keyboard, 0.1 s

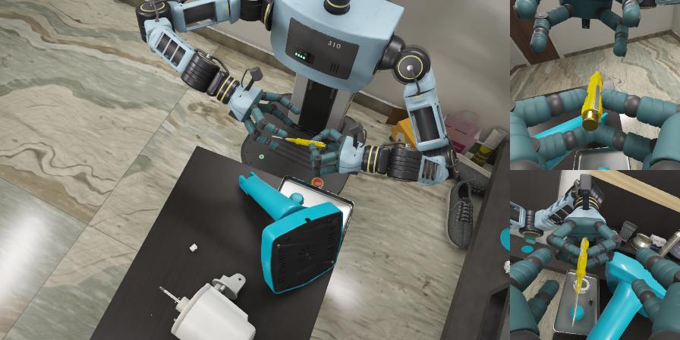R 111 892 585, 86 25 -46, -37 -33 -87, 80, tips 19 -49 131, 19 47 131, -19 48 131, -19 -47 130. L 166 948 564, -92 25 30, 37 28 89, 6, tips 19 10 107, 19 -12 107, -19 -5 108, -19 5 108. Camera 1157, 4 88 47, 100 -5 0

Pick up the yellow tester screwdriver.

R> a13 f1 s10 e5 j2 z3 L> d14 r4 s5 x6
